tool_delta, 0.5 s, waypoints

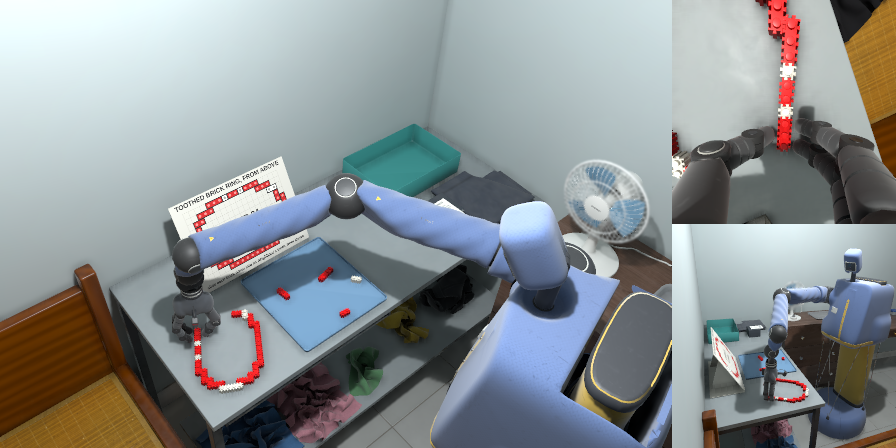R -360 1514 1108, -4 100 -2, -98 -4 -18, 25, tips 0 -24 177, 15 23 179, -15 23 179. Base. Camera 2320, 2 69 72, 100 -3 0

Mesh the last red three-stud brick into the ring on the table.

R490480473500500500498t500501499i500499499m500500500 B500500500
